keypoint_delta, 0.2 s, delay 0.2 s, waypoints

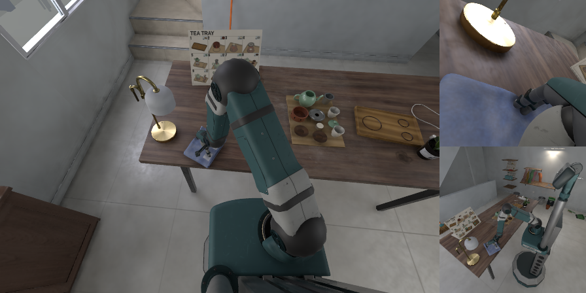R -80 824 480, 1 100 -2, -48 2 87, 96, tips 16 -12 123, 21 108 123, 5 109 125. Base. Head 0 60. Camera 848, 0 87 50, 100 0 0

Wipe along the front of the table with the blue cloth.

R602504493479498487519501505t500501500i500498501m499497501 B500500499 E503499
